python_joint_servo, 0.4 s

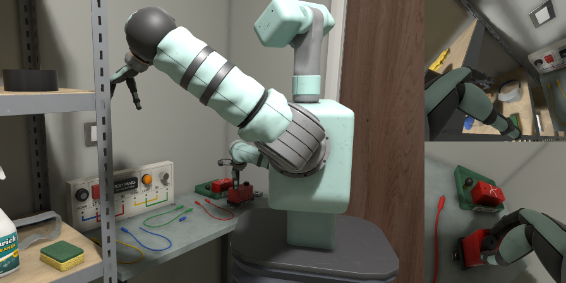R joints -20 42 23 117 51 -116 111, 250 -578 98, 0 0 -100, 15 -99 0, 31, tips 11 17 104, 18 60 105, 3 60 105. L joints 124 38 -85 86 119 -96 105, 488 -22 479, 0 0 -100, -100 0 0, 81, tips 13 10 103, 18 -89 104, 3 -90 105. Torso joints 360. Base. Camera 36 862 564, 21 -96 -18, -98 -22 2
right.servo_j([-0.344, 0.733, 0.396, 2.042, 0.885, -2.028, 1.941])
right.gripper.move(0.031)
right.move_thumb(0.011, 0.017, 0.104)
right.move_index(0.018, 0.060, 0.105)
right.move_middle(0.003, 0.060, 0.105)
left.servo_j([2.165, 0.661, -1.486, 1.498, 2.079, -1.679, 1.825])
left.gripper.move(0.081)
left.move_thumb(0.013, 0.010, 0.103)
left.move_index(0.018, -0.089, 0.104)
left.move_middle(0.003, -0.090, 0.105)
torso.move(0.360)
base.move(0.000, 0.000, 0.000)

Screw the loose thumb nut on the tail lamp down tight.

right.gripper.move(0.014)
right.move_thumb(0.012, 0.027, 0.104)
right.move_index(0.018, 0.050, 0.105)
right.move_middle(0.003, 0.056, 0.105)
